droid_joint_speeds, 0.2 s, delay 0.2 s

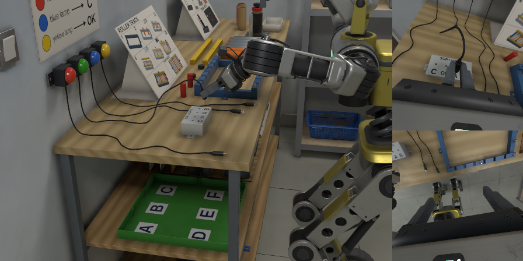R joints 161 38 -124 91 -38 107 -136, 342 -213 1196, 0 0 -100, 0 -100 0, 110. L joints 113 35 -111 127 45 -77 102, 490 99 964, 80 -1 -60, -2 -100 0, 12. Torso joints 325. Base. Camera 179 1540 1521, 21 -88 -42, -97 -22 -2

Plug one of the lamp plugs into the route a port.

[0.00, 0.00, 0.00, 0.00, 0.00, 0.00, 0.00, 0.00, -0.12, -0.04, -0.09, -0.02, -0.43, -0.08, 0.16, 1.00, -0.001, 0.000, 0.000, 0.00]
